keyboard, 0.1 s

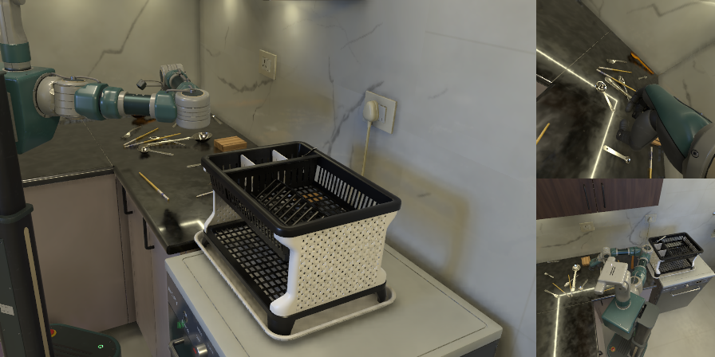R -352 573 1774, 4 100 9, -41 -7 91, 7, tips 18 32 106, 18 63 107, 6 44 74, -10 40 66, -21 39 60. Base. Camera 761, 2 41 91, 100 -4 0

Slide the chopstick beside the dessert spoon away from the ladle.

> a17 f13 w17 q2 j1
